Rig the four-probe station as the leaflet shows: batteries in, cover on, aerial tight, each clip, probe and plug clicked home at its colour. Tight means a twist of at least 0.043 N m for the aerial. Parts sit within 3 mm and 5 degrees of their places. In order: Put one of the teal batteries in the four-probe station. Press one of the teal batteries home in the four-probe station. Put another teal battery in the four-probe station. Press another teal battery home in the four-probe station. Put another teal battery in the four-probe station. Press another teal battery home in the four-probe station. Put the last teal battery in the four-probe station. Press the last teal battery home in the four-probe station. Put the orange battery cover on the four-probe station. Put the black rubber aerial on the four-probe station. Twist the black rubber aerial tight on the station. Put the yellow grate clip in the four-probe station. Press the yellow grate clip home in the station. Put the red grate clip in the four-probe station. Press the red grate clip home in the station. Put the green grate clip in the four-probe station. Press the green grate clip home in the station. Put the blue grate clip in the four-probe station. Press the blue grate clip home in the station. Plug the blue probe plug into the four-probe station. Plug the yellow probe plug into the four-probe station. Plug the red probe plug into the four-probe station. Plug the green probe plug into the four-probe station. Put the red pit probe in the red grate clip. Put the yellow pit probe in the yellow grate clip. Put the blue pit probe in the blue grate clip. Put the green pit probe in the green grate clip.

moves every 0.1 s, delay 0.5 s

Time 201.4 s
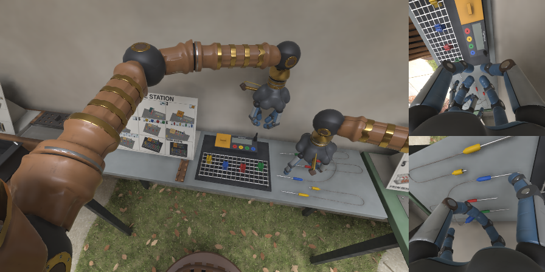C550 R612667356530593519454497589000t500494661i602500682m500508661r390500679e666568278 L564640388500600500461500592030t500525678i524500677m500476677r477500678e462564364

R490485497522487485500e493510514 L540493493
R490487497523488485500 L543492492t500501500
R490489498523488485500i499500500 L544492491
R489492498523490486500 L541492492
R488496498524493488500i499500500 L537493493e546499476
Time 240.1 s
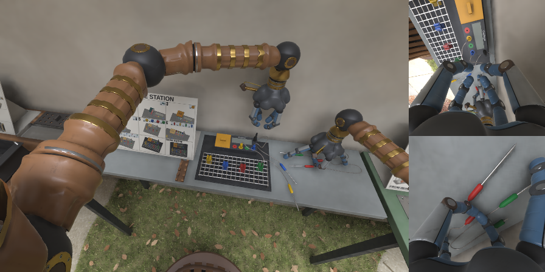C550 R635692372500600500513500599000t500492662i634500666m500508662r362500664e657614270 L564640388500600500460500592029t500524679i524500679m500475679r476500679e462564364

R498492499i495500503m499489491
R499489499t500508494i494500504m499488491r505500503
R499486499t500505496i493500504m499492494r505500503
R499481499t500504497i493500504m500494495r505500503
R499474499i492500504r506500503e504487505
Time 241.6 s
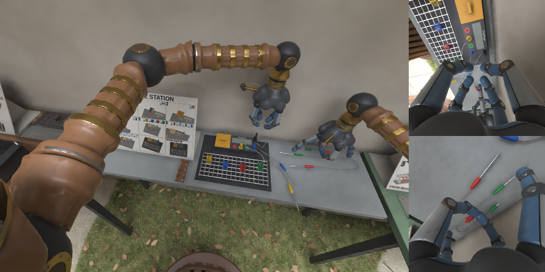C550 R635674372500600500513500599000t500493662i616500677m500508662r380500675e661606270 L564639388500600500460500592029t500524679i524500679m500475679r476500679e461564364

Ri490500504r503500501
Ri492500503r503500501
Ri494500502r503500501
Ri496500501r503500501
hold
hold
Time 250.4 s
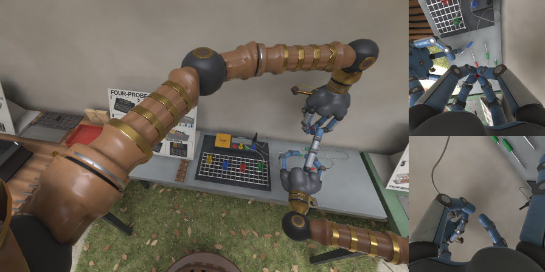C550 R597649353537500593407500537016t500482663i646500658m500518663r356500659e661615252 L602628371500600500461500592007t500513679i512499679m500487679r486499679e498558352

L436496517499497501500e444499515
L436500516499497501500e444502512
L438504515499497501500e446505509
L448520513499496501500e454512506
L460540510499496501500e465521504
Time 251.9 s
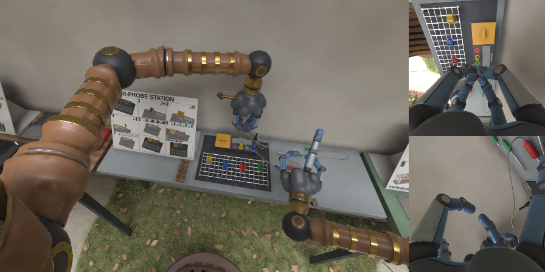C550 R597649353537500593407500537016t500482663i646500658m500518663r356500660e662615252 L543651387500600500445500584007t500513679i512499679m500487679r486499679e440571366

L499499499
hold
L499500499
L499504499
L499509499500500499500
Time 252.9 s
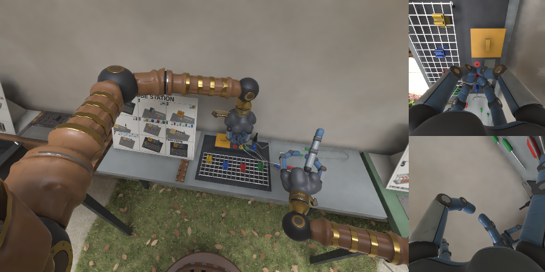C550 R597649353537500593407500537016t500482663i646500658m500518663r356500660e662615252 L540670387501600501442499582007t500513679i512499679m500487679r486499679e439580365

L499503499
L499502499
hold
L499500499
hold
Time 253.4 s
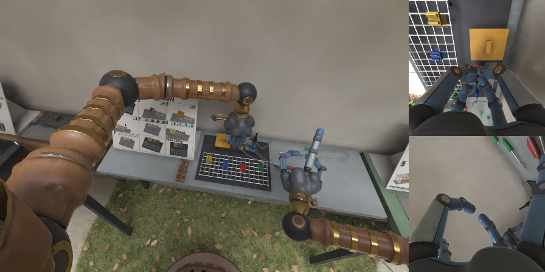C550 R597649353537500593407500537016t500482663i646500658m500518663r356500660e662615252 L540674388501600501442499582007t500513679i512499679m500487679r486499679e439583364

hold
L499502499
L499505499
L499507499
L498508499e503502500
L498508499
L499509499
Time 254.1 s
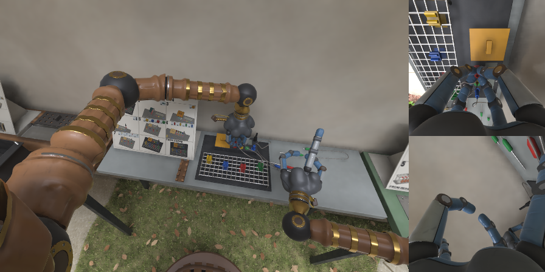C550 R597649353537500593407500537016t500482663i646500658m500518663r356500660e662615252 L540675388501600501442499582007t500513678i512499679m500487679r486499679e439583364

L499509499
hold
hold
R509498501493501503500 L499502499t500484490i476501484m500523484r525500484
R520498502486503506500 L499499499t500495495i490501492m500510492r511500492
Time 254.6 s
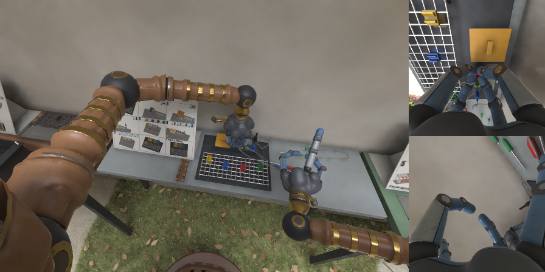C550 R598649354538500593407500538016t500482663i646500658m500518663r356500660e662615252 L540677388501600501442499582006t500513678i512499679m500487679r486500679e440584365

R525497502483504508500e511484473 Lt500507499i506501498m500495498r495500498
R527497502482504509500e507493464 Lt500511501i512500500m500489501r490500500
R528496502481504509500e508486474 Lt500511502i512500501m500488502r488500501
R527496503481506511500e508480493 L498494499m500491502r491500502
R526497504482511513500e505484507 L498490499t500501500i503500501m500497501r497500501
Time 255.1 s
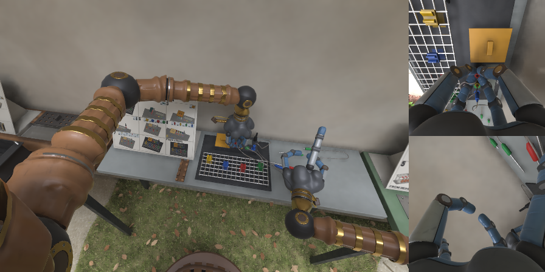C550 R602649354539511591408500540016t500482663i646500657m500518663r356500660e665611249 L540677388501600501442499582007t500514678i513500679m500487678r486500679e440584364

R525498504483513513500 L499488500
R525499504482515514500 L499486500
R526499504481518516500 L499484498
R527499505482521517500 L499482498
R527501505483524518500e494504531 L499481499
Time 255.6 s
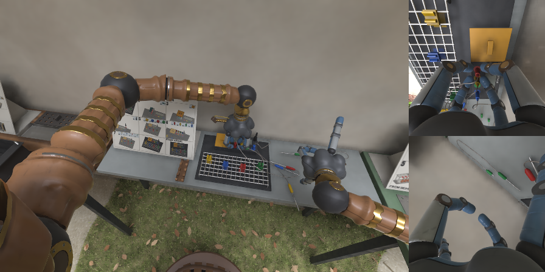C550 R618649356543549575414498551016t500482663i646500657m500518663r356500660e669604240 L540675388501600501442499582031t500525679i525500679m500475679r475500679e439583365

R527504505485528518500e495497534 L500479500
R523505504491534515500e501478533 L503478499500501500500
R519505503498539511500e505462529 L507476499500503500500
R517506503502540509500e503466524 L518472499500505500500
R517506503502540509500e500480519 L530468499499508500500
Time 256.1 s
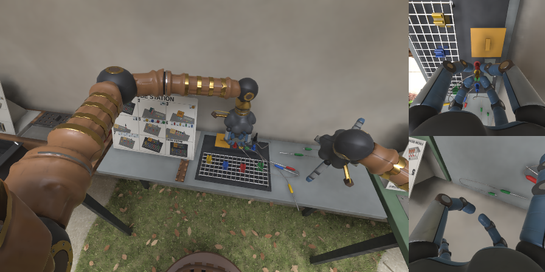C550 R632650357544580542435495576016t500482663i646500657m500518663r356500660e668602247 L540668387501600501442499582030t500524679i525500679m500475679r475500679e438580365

R517507502502540510500e499486515 L539466500499510501500e543483500
R516508502503540510500e498495511 L540465501499510501500e545482498
R515509502503539509500e496509507 L533470500500508500500e537487497
R511512501502538509500e496507508 L522478499500506500500e527492497
R509525500502534508500e496509506 L511488499
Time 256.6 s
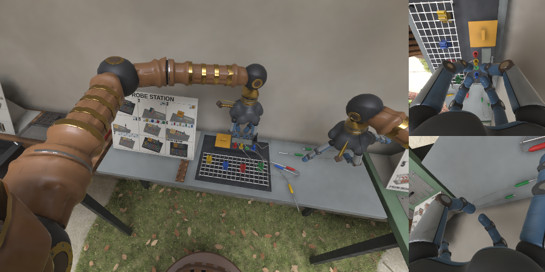C550 R645655359535594505508492599016t500482663i646500657m500518663r356500660e669589263 L548652387501600501449500586030t500524679i525500679m500475679r475500679e446571365

R508538501502527506500e494522502
R505540500501519504500e492528500
R502530499501512502500e493522501
R500515498501506501500e496512501
R498504498
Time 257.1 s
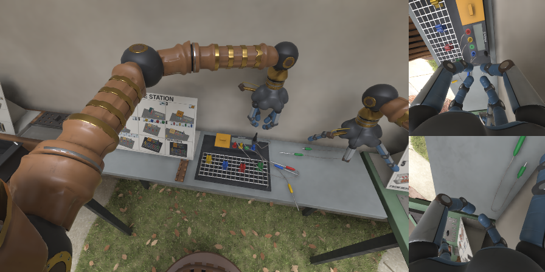C550 R651663360515598489573496568016t500482663i646500657m500518663r356500660e667590266 L563639388500600499461500592030t500524679i525500679m500475679r475500679e461564364

L498498499
hold
hold
hold
hold
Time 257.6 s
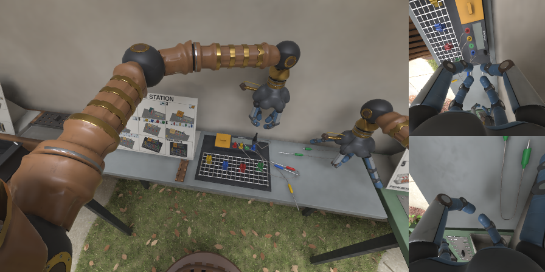C550 R653677359507599488586500550016t500482663i646500657m500518663r356500660e665599265 L563639388500600500461500592030t500524679i525500679m500475679r475500679e461564364

R499499499 L499500499
hold
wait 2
R498508504
R497517508
R497518507
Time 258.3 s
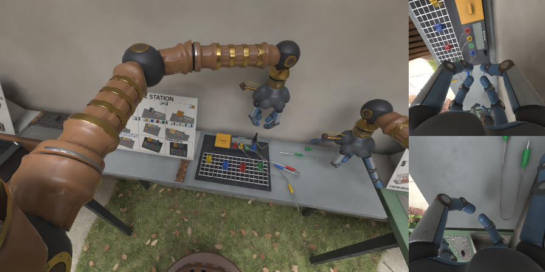C550 R653677359508599488586500551016t500482663i646500657m500518663r356500660e665599265 L564639388500600500461500592030t500524679i525500679m500475679r475500679e461564364

R498515503
R498512499501500500500
R499511496
R498506490e500504495
R496501484e503500490
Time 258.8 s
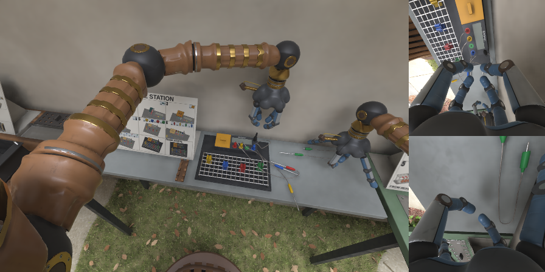C550 R652683362507599488586500551016t500482663i646500657m500518663r356500660e663602268 L564639388500600500461500592030t500524679i525500679m500475679r475500679e461564364

R496499481
R496499481
R496499481
R496498481
R496497482
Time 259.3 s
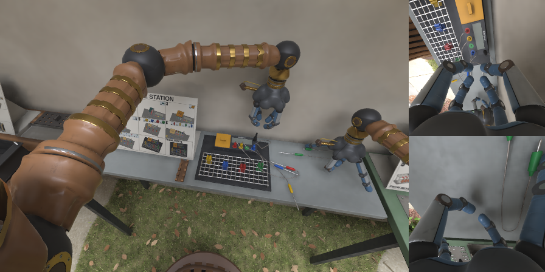C550 R651688359507599488586500551016t500482663i646500657m500518663r356500660e663605264 L564639388500600500461500592030t500524679i525500679m500475679r475500679e461564364

R496494485
R498487492e503493498
R498481500500498500500e504487506
R494484512500489502500
R488492523501479503500
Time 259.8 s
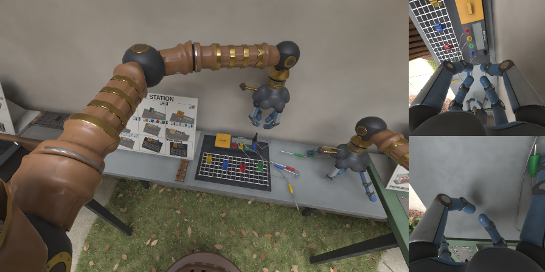C550 R650688349507599489586499551016t500482663i646500657m500518663r356500660e665607254 L564639388500600500461500592030t500524679i525500679m500475679r475500679e461564364

R482495534502469504500
R478496541503462505500e493492534
R477496542504460505500e492491535
R479496539504462505500e491493532
R484497531504470504500e491497526
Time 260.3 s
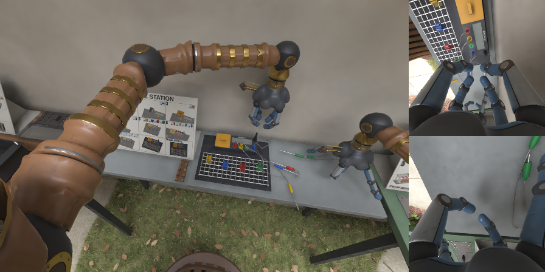C550 R647681353507599491577501564016t500482663i646500657m500518663r356500660e666602258 L564639388500600500461500592030t500524679i525500679m500475679r475500679e461564364

R489498521503480503500e493498518
R494498510502490501500
hold
hold
hold
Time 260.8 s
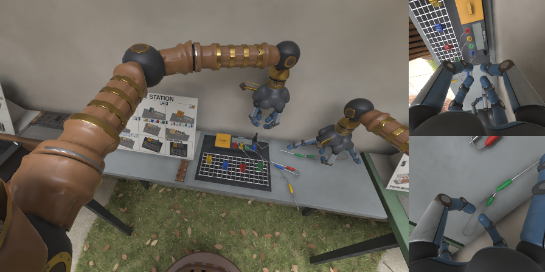C550 R637680374501600499518501598016t500482663i646500657m500518663r356500660e662598274 L564639388500600500461500592030t500524679i525500679m500475679r475500679e461564364

hold
R499499499
R497500499
R489508501500497500500
R481516502500493500500
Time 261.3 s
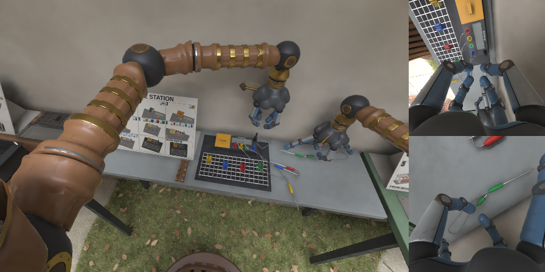C550 R635680377500600500509500600016t500482663i646500657m500518663r356500660e662597276 L564639388500600500461500592030t500524679i525500679m500475679r475500679e461564364

R480521502500493500500
R483521502500494500500
R490518501
R496513500
R499506499
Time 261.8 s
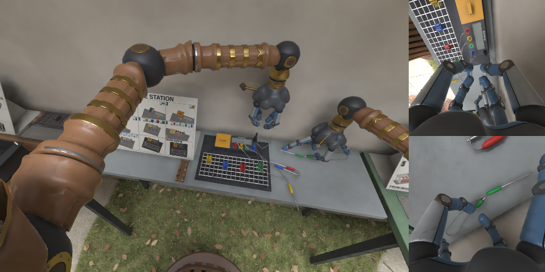C550 R631684377499600500504500600016t500482663i646500657m500518663r356500660e660600277 L564639388500600500461500592030t500524679i525500679m500475679r475500679e461564364

hold
hold
hold
Rt500504500m500496500r498500498
hold
